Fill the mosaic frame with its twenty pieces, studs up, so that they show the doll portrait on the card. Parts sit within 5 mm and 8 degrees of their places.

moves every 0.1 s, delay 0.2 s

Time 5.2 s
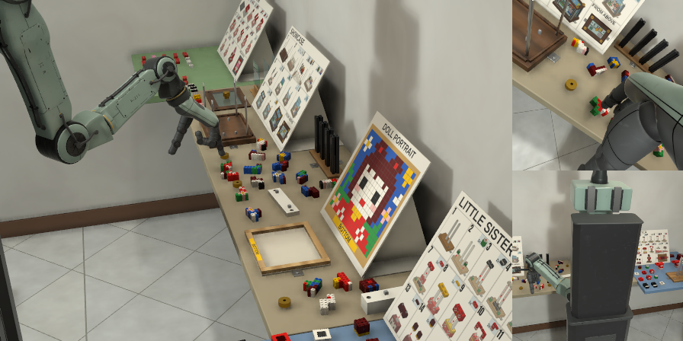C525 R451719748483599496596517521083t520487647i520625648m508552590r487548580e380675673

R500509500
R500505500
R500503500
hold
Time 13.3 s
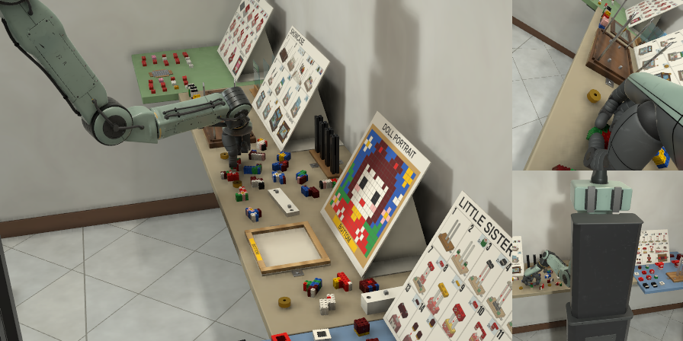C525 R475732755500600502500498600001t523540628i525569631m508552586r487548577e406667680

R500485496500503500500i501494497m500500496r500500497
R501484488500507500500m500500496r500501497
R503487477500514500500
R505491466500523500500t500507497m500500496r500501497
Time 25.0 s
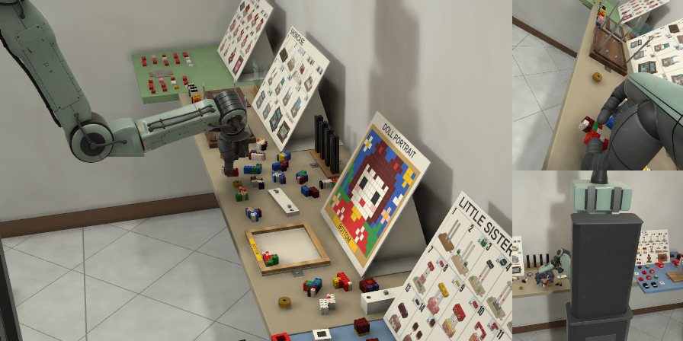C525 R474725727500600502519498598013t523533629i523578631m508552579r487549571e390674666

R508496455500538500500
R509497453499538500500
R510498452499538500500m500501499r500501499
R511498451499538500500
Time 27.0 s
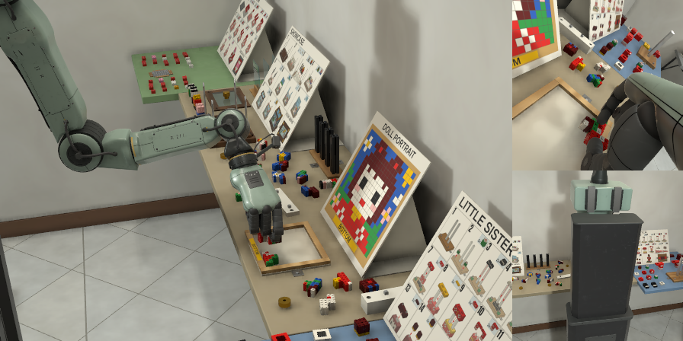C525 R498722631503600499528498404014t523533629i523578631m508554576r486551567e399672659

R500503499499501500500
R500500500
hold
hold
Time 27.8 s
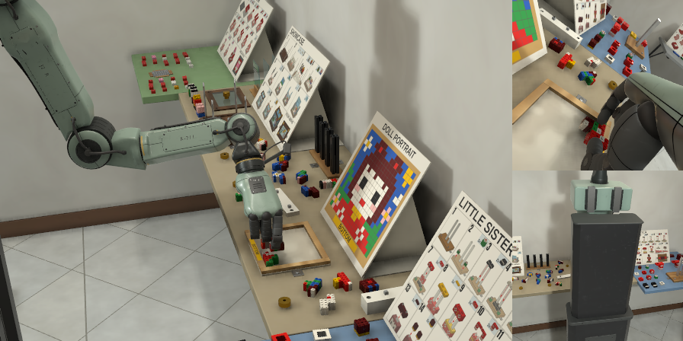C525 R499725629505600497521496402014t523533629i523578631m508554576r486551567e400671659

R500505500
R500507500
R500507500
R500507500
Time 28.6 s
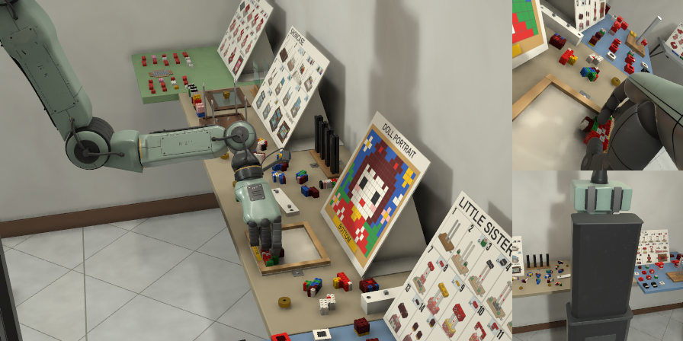C525 R499729629505600496521495402014t523533629i523578631m508554576r486551567e399671659

hold
Rt500504498i501494497
Rt500501499i500498499
Rt500499500i500501500
hold
Rt500498500i500501500
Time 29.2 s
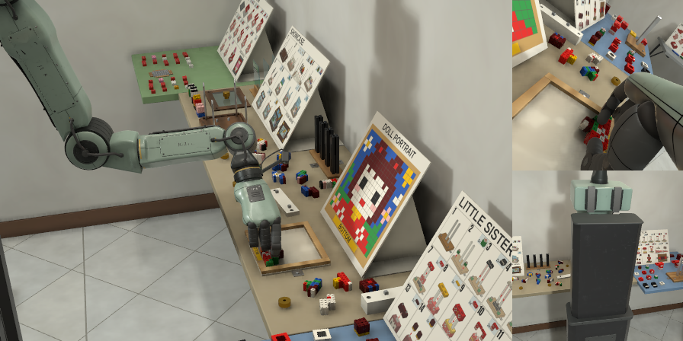C525 R499729629505600496521495402014t523533629i523578631m508554576r486551567e399672659

Rt500497500i500504500m500499504r500498504
Rt500496500i499505500m500498508r500497507
Rt499498500i499504499m500498509r500498509
Rt500499500m500500507r500499507
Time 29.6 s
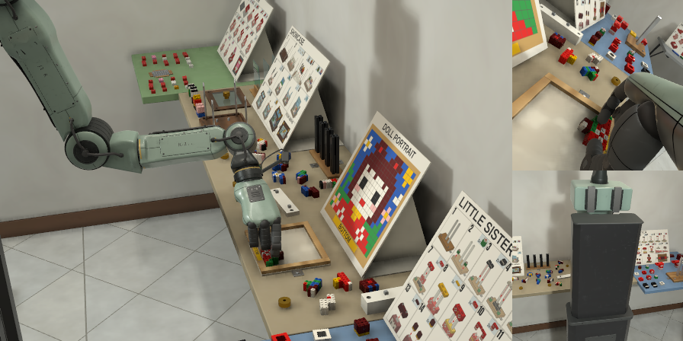C525 R499729629505600496521495402018t523530629i523581631m508553578r487550569e399672659

Rm500501505r500500505
R500500501m500501504r500500503
R500496506
R500492512
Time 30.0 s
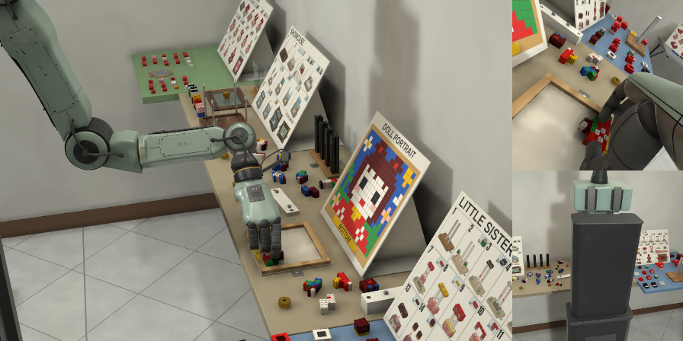C525 R499729629505600496521495402020t522529629i523584630m508553588r487548578e399672659

R501494524
R501497536
R501499546
R501499552
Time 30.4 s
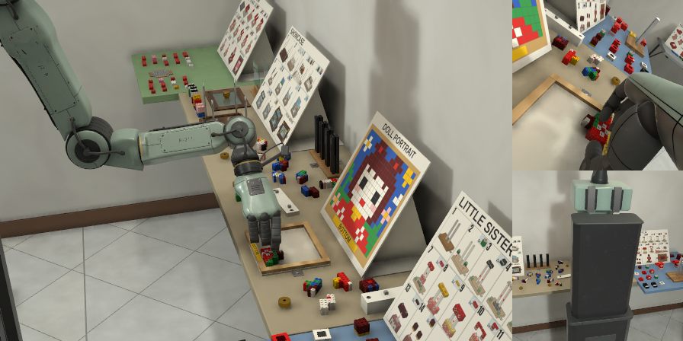C525 R499727637506600496521495402021t523529629i523584630m508553589r487548579e400671662

R501499556500494501500
R501499557500487502500
R500499557500481502500
R500498557501476502500
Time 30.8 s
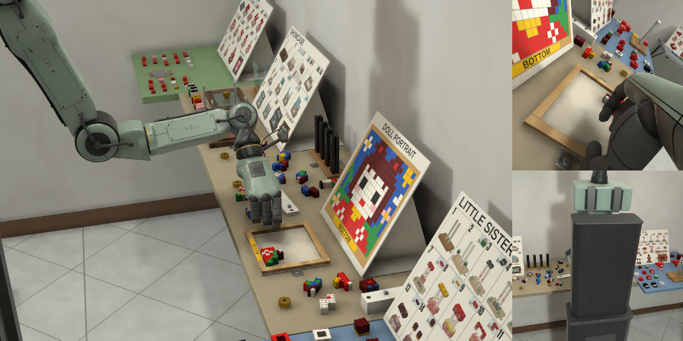C525 R500727660505600495527494404021t523529629i523584630m508553589r487548579e402670669

R499498557501473503500
R499498558500471503500
R499498557499469502500
R498498557499468502500
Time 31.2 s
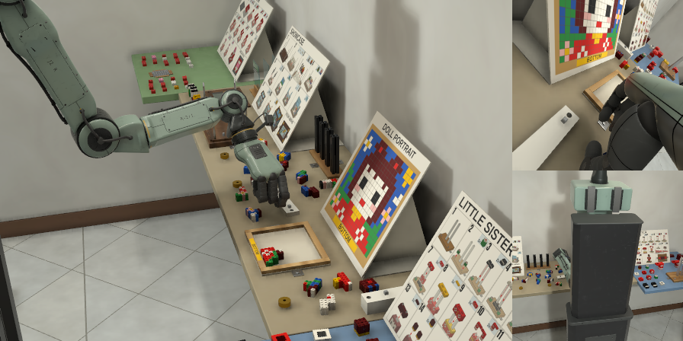C525 R500726689502600496564495424021t523529629i523584630m508553589r487548579e399670674

R498498558499467502500
R498497557499466502500
R497497558499466501500
R498497558499466501500
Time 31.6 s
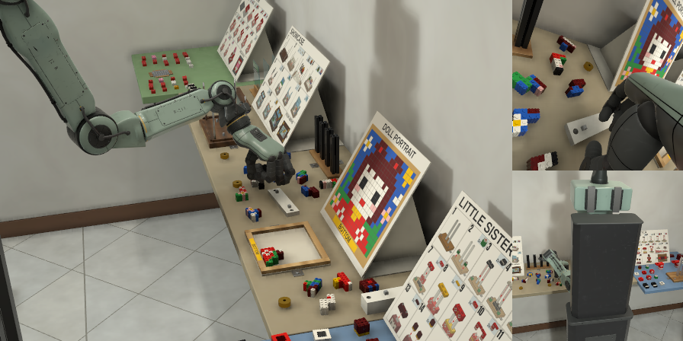C525 R500725712501600494591496458021t523529629i523584630m508553589r487548579e397670678

R497497558499466501500
R497496557499466500500
R496496557499467500500
R496496557499469500500
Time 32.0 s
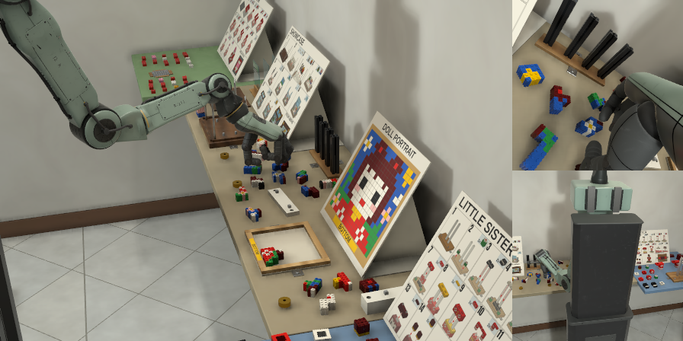C525 R499724737503600491600498508021t523529629i523584630m508553589r487548579e400668683

R496497556499472499500
R496497554499475499500
R495498551500483499500
R496498547501491500500
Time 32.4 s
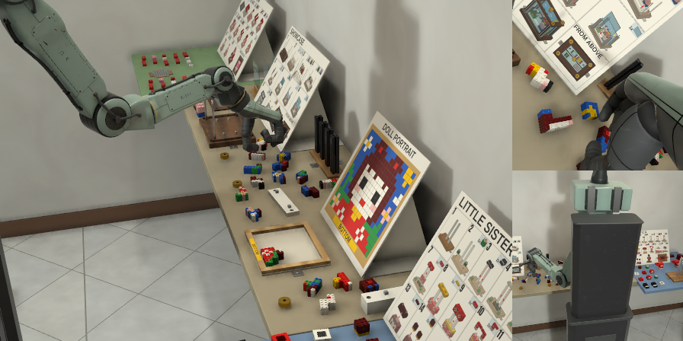C525 R497723762508599489586499551021t523529629i523584630m508553590r487548579e406663693

R496500541
R497501535
R498506524
R499508515
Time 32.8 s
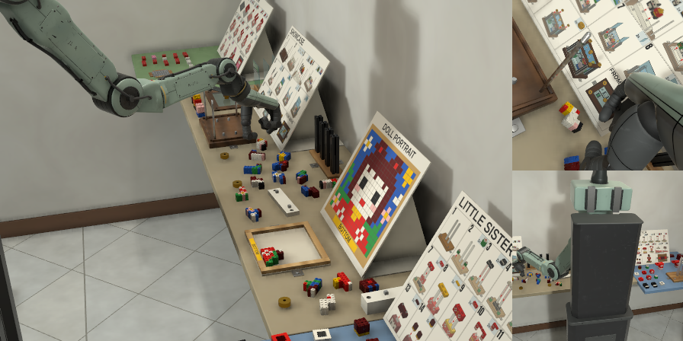C525 R495723782509599490579499561021t523529629i523584630m508553590r487548579e411654705

R500506507
R500501502
hold
hold
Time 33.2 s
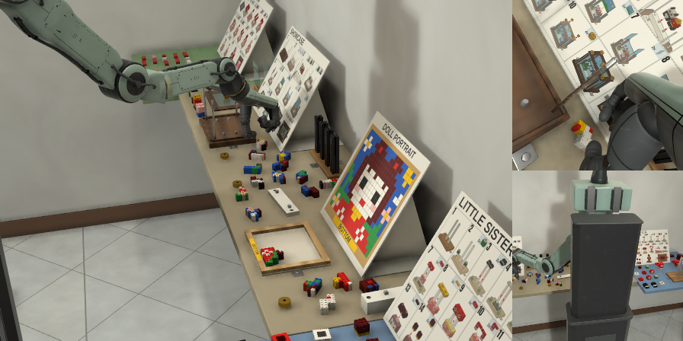C525 R495725788509599490579499561021t523529629i523584630m508553590r487548579e413651709

R501505499
R501511499
R501513499
R500512499
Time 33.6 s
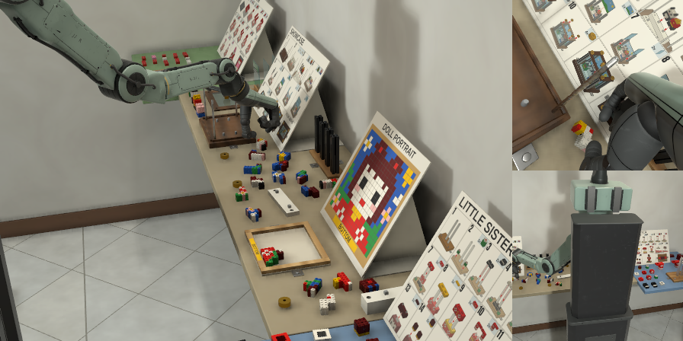C525 R495727788509599491579499561021t523529629i523584630m508553590r487548579e413651709

R500508500
R500504501
hold
hold
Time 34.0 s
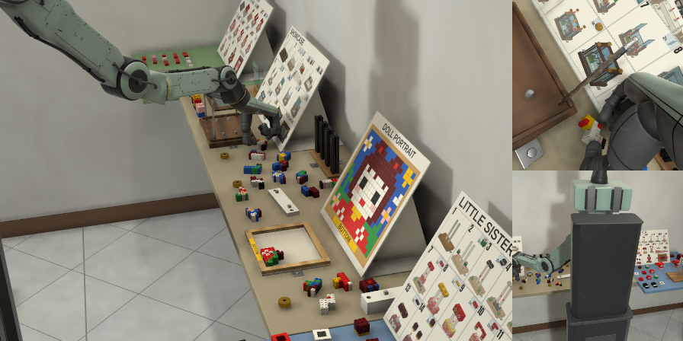C525 R495731788509599491579499561021t523529629i523584630m508553590r487548579e414649710

hold
R500500499t500504500i501497500
Rt500505500i501495500
hold
Ri500495500
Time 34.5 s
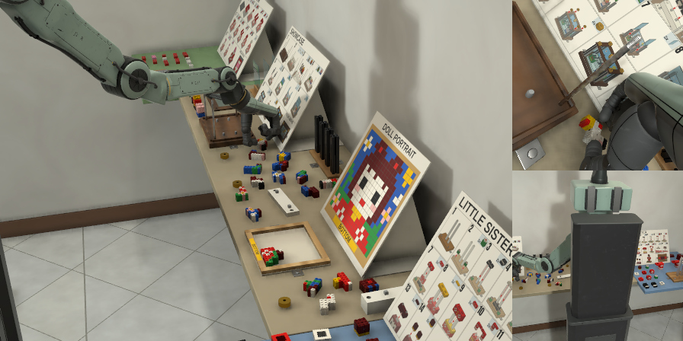C525 R495732788509599491579498561016t523532629i523581630m508553590r487548579e414650710

Ri500495500
Rt500497500i500499500
Rt500500499i500499499m500500499r500500499
Rt500503498i500497498m500499496r500500497
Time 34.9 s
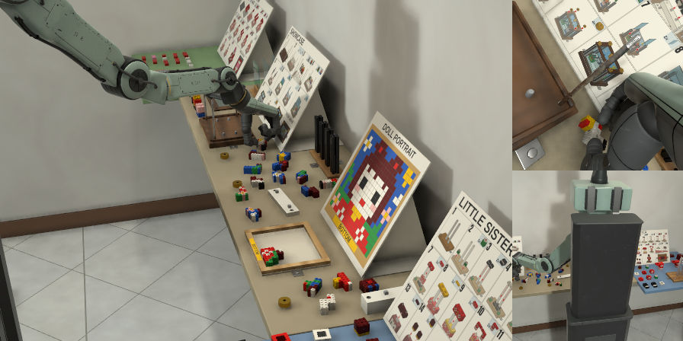C525 R495732788509599491579498561014t522531629i523577630m508553589r487548579e414650710

Rt500507498i501494498r500500496
Rm500500496r500500496
R500496500m500500496r500500497
R500490500m500500496r500500497
R500486494i501493497m500500496r500501497
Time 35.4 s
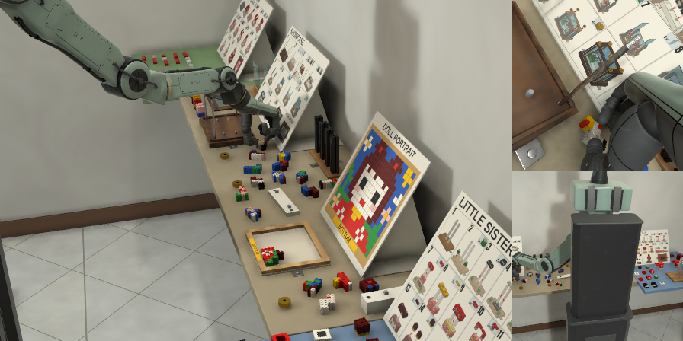C525 R495731788509599491579498561013t523533629i523578631m508552585r487548575e414650709

R501485484
R501489471500499500500m500500496r500501497
R502493459500497500500
R502498450500494500500m500501497r500501497
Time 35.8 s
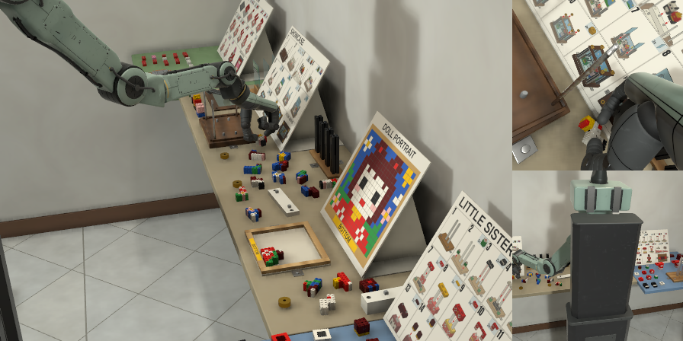C525 R496725783509599491579498561013t523533629i523578631m508552580r487549571e410656702

R503499444500490500500
R503500441500486501500
R504500440500485501500m500501499r500501499
R504500440500485501500
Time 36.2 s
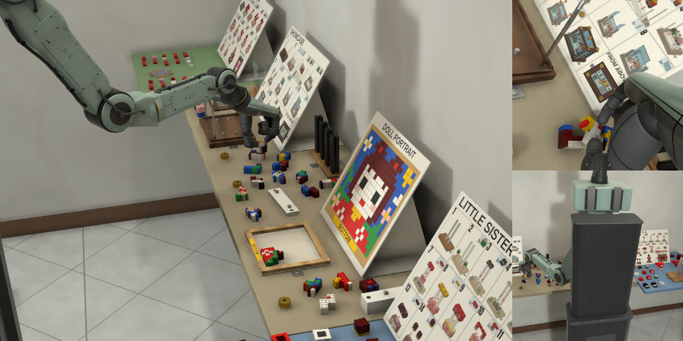C525 R496724761511599493571497571014t523533629i523577631m508553576r486550568e403666685

R504500440500485501500
R505500440499485501500
R505500440499485501500
R505500440500485501500
